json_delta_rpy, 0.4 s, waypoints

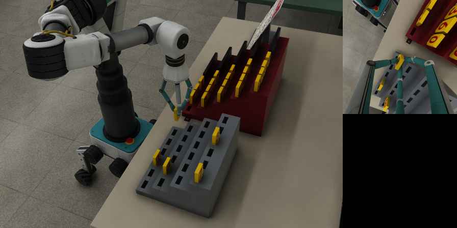R 470 -170 894, 0 -1 -100, 99 15 0, 16, tips 0 -11 201, 14 8 200, -13 8 200. Base. Camera 985 -941 1772, -41 59 -70, 85 53 -5

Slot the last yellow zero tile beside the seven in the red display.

{"arm": {"position": {"x": -14.0, "y": 94.8, "z": -24.8}, "rotation": {"roll": 0.5, "pitch": 0.0, "yaw": 0.0}, "grip": 0.01, "thumb": {"thumb_x": 0.0, "thumb_y": 9.1, "thumb_z": -2.6}, "index": {"index_x": -0.5, "index_y": -5.8, "index_z": -0.7}, "middle": {"middle_x": 2.3, "middle_y": -7.7, "middle_z": -1.5}}, "base": {"forward": 0.0, "left": -0.2, "turn_left": 0.0}}
